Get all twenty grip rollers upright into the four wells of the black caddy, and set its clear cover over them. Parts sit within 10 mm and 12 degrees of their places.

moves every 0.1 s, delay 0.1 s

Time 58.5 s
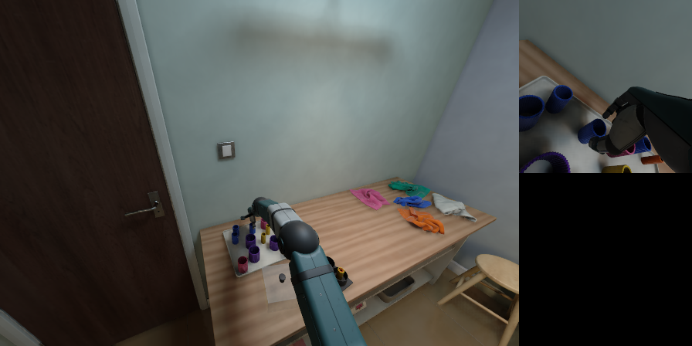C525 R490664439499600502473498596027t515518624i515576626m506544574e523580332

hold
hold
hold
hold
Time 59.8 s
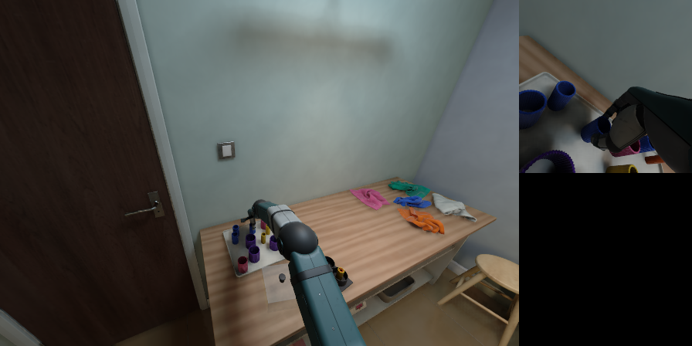C525 R490666439499600502473498596017t515524624i515569625m506544573e523581332

R500492500m500500497
R500482500m500500497
R500467500m500500497
R502457498m500500497
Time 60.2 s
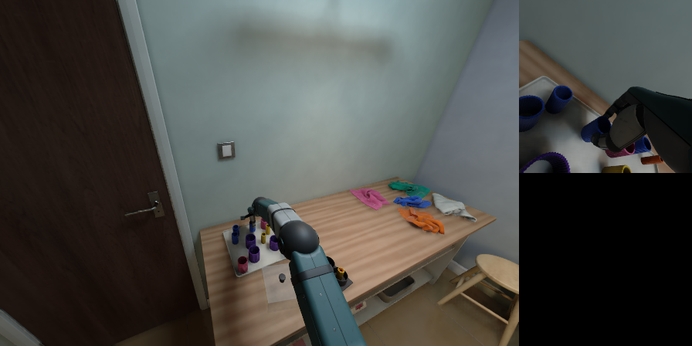C525 R490659439499600502473498596016t515525624i515568625m507544569e524578331

R513458487499502500500
R526469476499503500500m500500497
R535482468500504500500
R539493464500505500500m500500497
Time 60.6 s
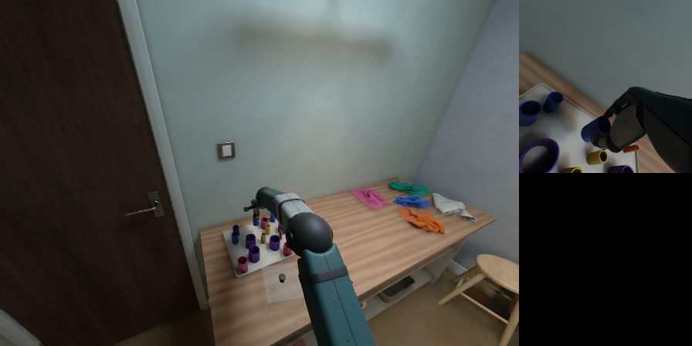C525 R497646433499600502476498597016t515525624i515568625m507544566e527567325

R541499462499505500500
R541500462499505500500
R541500463499506500500m500501499
R542500463499506500500
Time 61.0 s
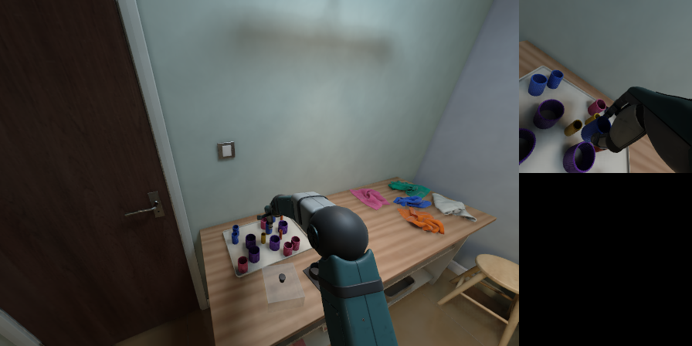C525 R516645414499600502486498599017t515525624i515568625m507544563e536550309

R542500463499506500500
R542500463500507500500
R542501463500508500500
R542500463499508500500
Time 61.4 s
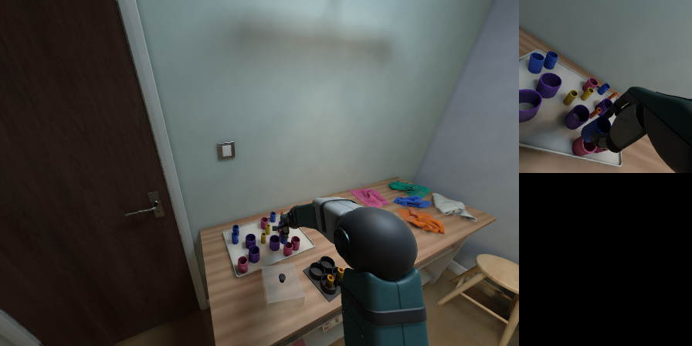C525 R531645400499600503495497600017t515525624i515568625m507545563e541544299

R543500463499508499500
R543500463499509499500
R543500463499510500500
R543500463499510500500
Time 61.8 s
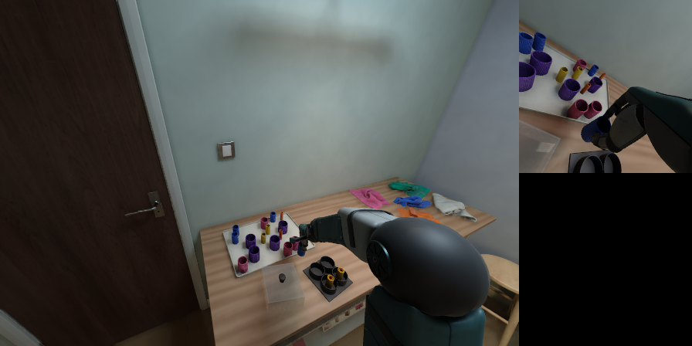C525 R550645382500600502509498600017t515525624i515568625m507545563e546537284

R542500463499510499500
R541500464499511499500
R536500470500510500500
R529500477500508500500
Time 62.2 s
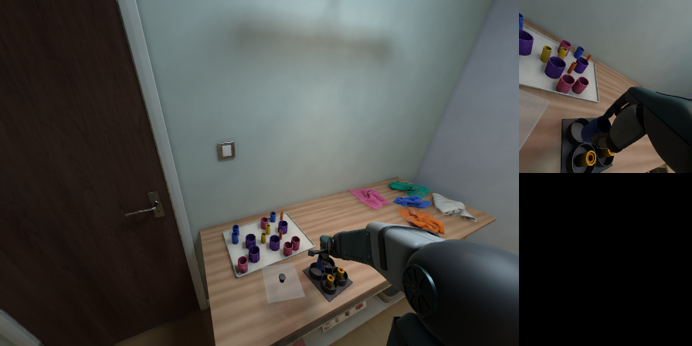C525 R564645369500600502523498597017t515525624i515568625m507545563e547535275

R520500485499505499500
R512500492
R506500497499501500500
hold
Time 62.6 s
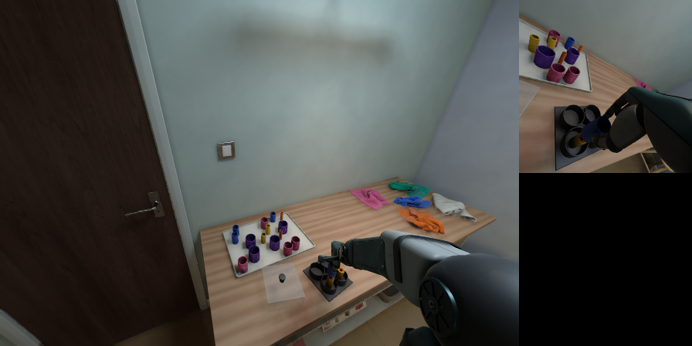C525 R571645363501600502529498596017t515525624i515568625m507545563e547534270

hold
hold
hold
R501507499
R501514499500501500500
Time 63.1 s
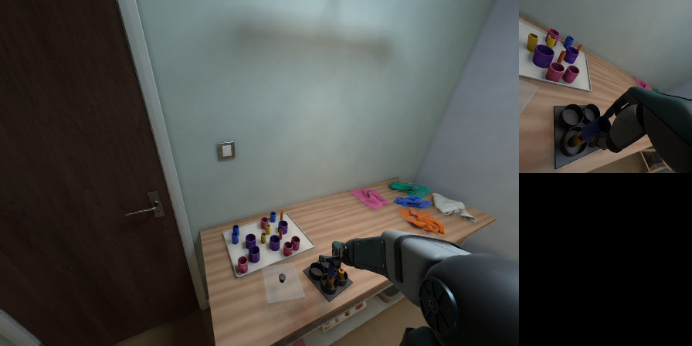C525 R571645363500600501529498596017t515525624i515568625m507545563e547534270

R500517499
R500517500
R500520500500500500500
R500525500
